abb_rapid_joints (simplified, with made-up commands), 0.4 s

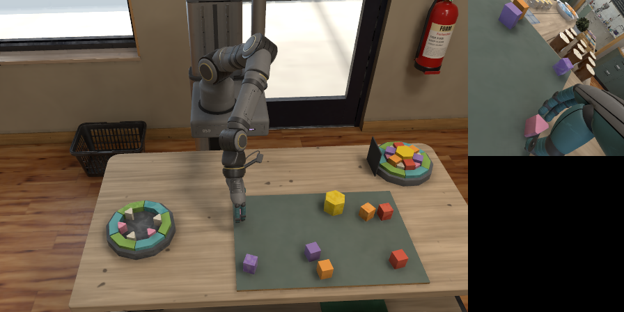R joints -46 53 -56 94 72 34 -41, 589 60 38, -9 0 -100, 100 1 -9, 36, tips 13 15 105, 20 63 106, 5 64 106. Torso joints 561. Base. Camera 1418 24 974, -75 2 -66, 4 100 -1
MoveAbsJ [-46.2,52.7,-55.6,93.5,72.2,33.5,-41.3], v10, fine, tool0;
g_MoveTo 35.5;
Set_thumb [12.5,15.1,104.8];
Set_index [20.0,62.9,105.6];
Set_middle [5.1,63.7,105.5];
Set_torso [560.9];
Set_base [0.0,0.0,0.0];

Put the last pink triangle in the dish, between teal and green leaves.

MoveAbsJ [-46.3,52.6,-55.7,93.5,72.1,33.6,-41.1], v10, fine, tool0;
g_MoveTo 17.7;
Set_thumb [12.6,24.4,104.8];
Set_index [20.0,52.6,105.6];
Set_middle [5.0,53.4,105.6];
Set_base [0.0,-0.1,0.0];
